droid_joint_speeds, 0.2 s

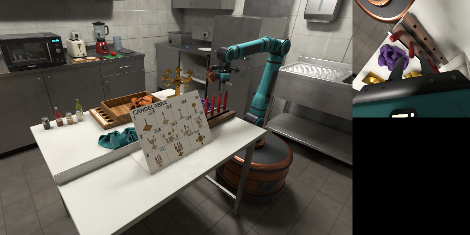R joints -72 -16 111 0 85 24, 197 407 195, 0 0 -100, -73 68 0, 40. Base. Camera -337 1586 663, 53 -70 -47, -79 -61 2

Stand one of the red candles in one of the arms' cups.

[-0.01, 0.01, 0.18, 0.00, -0.19, 0.01, 0.64, 0.000, 0.000, 0.00]
